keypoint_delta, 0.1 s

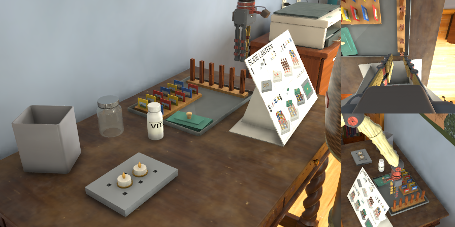R 268 444 1365, 0 100 -2, 60 2 80, 34. Base. Camera 629, -1 45 89, 100 3 0

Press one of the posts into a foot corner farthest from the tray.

R507526512500501503502500502 B500500500
